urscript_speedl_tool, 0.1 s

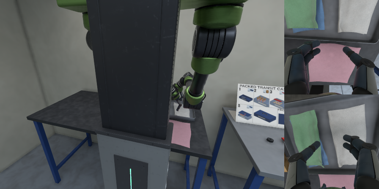R 307 488 1096, -1 98 20, 96 7 -29, 59, tips 0 -39 145, 12 37 147, -12 38 147. L 240 491 911, 6 99 11, 95 -2 -30, 59, tips 0 39 145, 12 -37 147, -12 -37 147. Base. Camera 577, 0 38 93, 100 -1 0

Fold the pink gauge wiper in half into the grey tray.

speedl(in_tool([-0.181, 0.019, -0.028, -0.05, -0.09, 0.03]), a=5) # right
rq_move(135) # right
set_thumb([0.000, 0.000, 0.000]) # right
set_index([0.000, 0.000, 0.000]) # right
set_middle([0.000, 0.000, 0.000]) # right
speedl(in_tool([-0.185, 0.004, -0.015, 0.03, -0.08, 0.03]), a=5) # left
rq_move(135) # left
set_thumb([0.000, 0.000, 0.000]) # left
set_index([0.000, 0.000, 0.000]) # left
set_middle([0.000, 0.000, 0.000]) # left
set_base([0.000, 0.000, 0.00])
